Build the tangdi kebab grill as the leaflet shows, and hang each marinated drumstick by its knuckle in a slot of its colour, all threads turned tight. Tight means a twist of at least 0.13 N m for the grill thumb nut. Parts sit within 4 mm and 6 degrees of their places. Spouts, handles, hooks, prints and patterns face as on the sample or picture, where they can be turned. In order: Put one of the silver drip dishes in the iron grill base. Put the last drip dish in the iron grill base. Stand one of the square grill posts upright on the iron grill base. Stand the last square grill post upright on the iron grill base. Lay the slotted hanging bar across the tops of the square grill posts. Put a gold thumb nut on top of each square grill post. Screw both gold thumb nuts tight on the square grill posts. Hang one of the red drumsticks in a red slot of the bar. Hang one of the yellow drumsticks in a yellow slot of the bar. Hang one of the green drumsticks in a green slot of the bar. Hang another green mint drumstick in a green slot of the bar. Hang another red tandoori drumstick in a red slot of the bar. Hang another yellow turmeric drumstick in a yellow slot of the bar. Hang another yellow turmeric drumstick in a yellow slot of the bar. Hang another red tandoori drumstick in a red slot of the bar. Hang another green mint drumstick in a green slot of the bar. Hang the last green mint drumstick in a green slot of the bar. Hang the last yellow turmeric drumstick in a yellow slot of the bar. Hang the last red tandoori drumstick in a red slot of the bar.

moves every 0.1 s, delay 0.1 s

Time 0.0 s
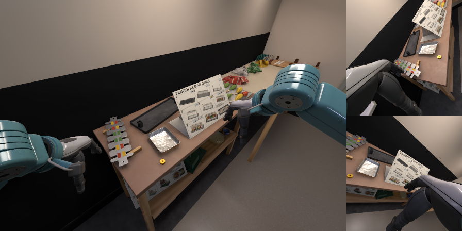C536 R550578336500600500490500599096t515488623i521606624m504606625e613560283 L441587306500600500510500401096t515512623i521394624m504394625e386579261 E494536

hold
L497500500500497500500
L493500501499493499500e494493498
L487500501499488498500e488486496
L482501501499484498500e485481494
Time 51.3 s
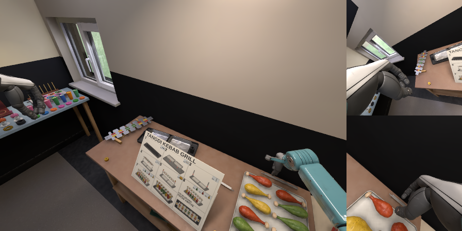C536 R621653345496600496557506582015t515526624i515567625m506543574e604601254 L396561335500600500510500400010t515465625i521441625m504441625e372555257 E494536

R500499500e501502500 L500503500e501505501
Re502505500 L500505500e501508502
Re503507500 L500508500e501511503
Re504508500 L500511501e501513502
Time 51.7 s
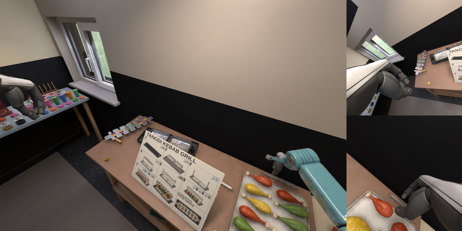C536 R621651345496600496557506582015t515526624i515567625m506543574e605601254 L395561334500600500510500400010t515465625i521441625m504441625e373555258 E494536

Re504510500 L500513501e501515502
Re505512500 L500515500e500517502
Re505513500 L500516500e500519502
R500499500e506514501 L500518500e500520502
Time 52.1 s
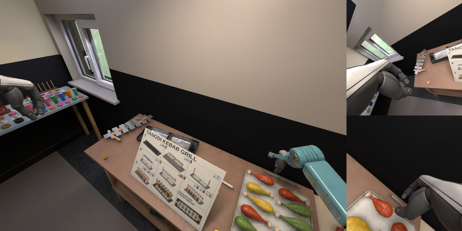C536 R622646344496600496557505582015t515526624i515567625m506543574e607600253 L396561334500600500510500400010t515465625i521441625m504441625e373557258 E494536

Re506515501 L500519500e500521503
Re506516502 L500521500e500523503
Re506516502 L500522500e500524503
Re506515503 L500523500e499524502
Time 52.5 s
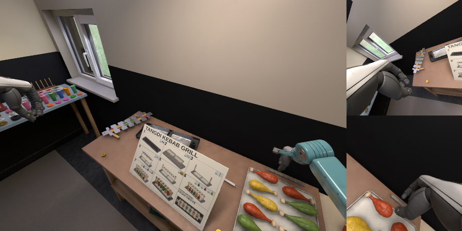C536 R622637342496600496557506582015t515526624i515567625m506543574e610598252 L396561332500600500510500400010t515465625i521441625m504441625e373559257 E494536

Re506515503 L500523500e499523501
Re506515504 L500523500e499523501
Re506515504 L500523500e499523502
Re506515505 L500523500e499523502
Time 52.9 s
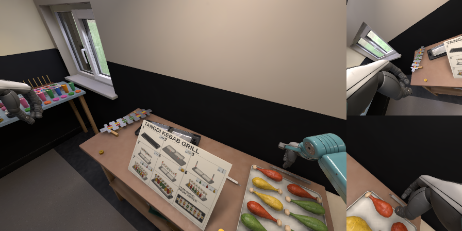C536 R622628340496600496557505582015t515526624i515567625m506543574e612596251 L396562330500600500510500400010t515465625i521441625m504441625e373560255 E494536

Re506515505 L500522500e499523502
Re506515505 L500521500e499523503
Re505515506 L500520500e499522504
Re505515506 L500518500e499521504
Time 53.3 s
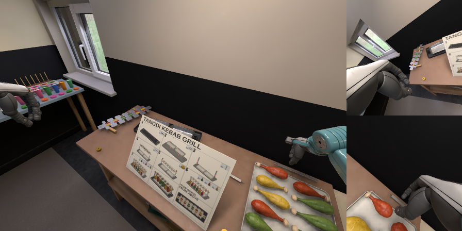C536 R622619338496600496557506582015t515526624i515567625m506543574e615593251 L396562328500600500510500400010t515465625i521441625m504441625e372560254 E494536

R500500501e505514506 L500516500e499520505
Re505511505 L500514500e499518504
Re504509504 L500513500e499515502
Re502507503 L500511499e499512501
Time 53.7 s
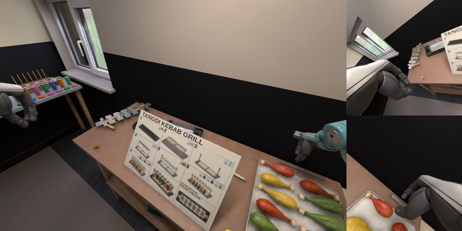C536 R622611335497600496557505582015t515526624i515567625m506543574e617590250 L397560325500600500510500400010t515465625i521441625m504441625e372559252 E494536

R500501500e502506503 L500509499e499509501
Re501504502 L500506500e500507501
L500504500e500504501
hold
